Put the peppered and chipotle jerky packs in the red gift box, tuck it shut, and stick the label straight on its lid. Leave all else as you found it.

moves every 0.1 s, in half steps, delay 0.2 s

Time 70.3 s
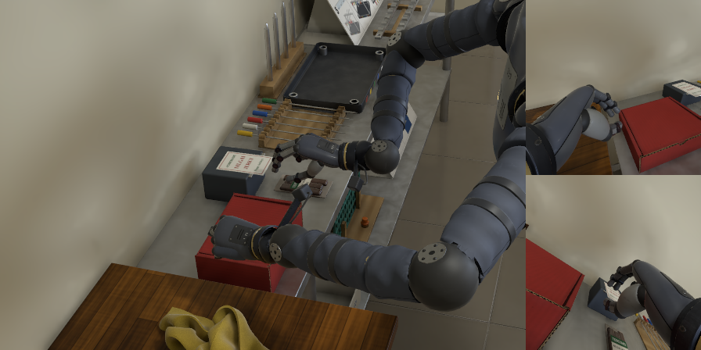C534 R492767642430567524436426522023t515528624i524567625m506567625r490540566l478539559e566726697 L468753567492579560589533468015t515468624i524438625m507438626r490460566l479461560e544696476

R499510524505500512500t500496501i500502501m500502501r500500501l501500501 L496500511493516504500
R498510525505500512500m500501500 L493500511491516505500
R499510527503500513500i500501500 L493500511491516505500m500501499
R496520539505500519500 L490500519485526507500t500498500m500503499r500500499
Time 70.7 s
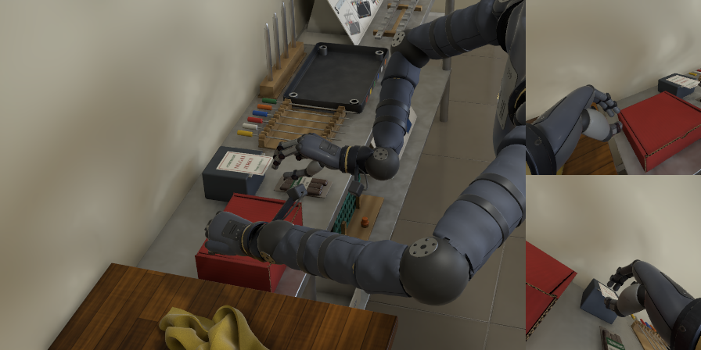C534 R491769647424559526444420519020t515530624i523565626m506565625r490540566l479539559e569727699 L466753569496583555584533457015t515468624i524438625m506438626r490460566l479461560e543701478

R489534556510500528500 L483502530475544510500t500494498i500502499m500504498r500500497l500500498
R488532549509500524500 L478502539467556514500t500499500i500501500m500501500r500500499l501500500
R495516522503500510500 L474504544466558515500t500495499i500503500m500502500r500499499l500500499
L474502544466558515500t501491498i499504499m499504499r500500497l501500497
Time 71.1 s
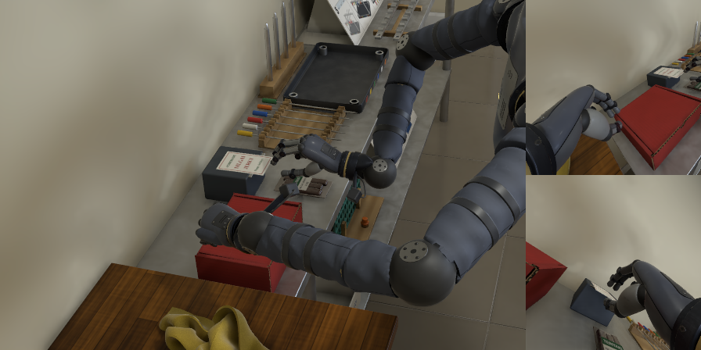C534 R490774657415545529458410514023t515528624i523566625m506566625r490540566l479539560e572730699 L464754573503590543567530432010t515465623i524439625m506441624r490460565l479461559e536706488

R502500499 L477502545466558515500t501489497i499505499m499505498l501500497
L474504550469552515500t500505502i500498501m500497501r500500502l500500502
L471508555473542514500l500500503
L476506543481528508500t499510503
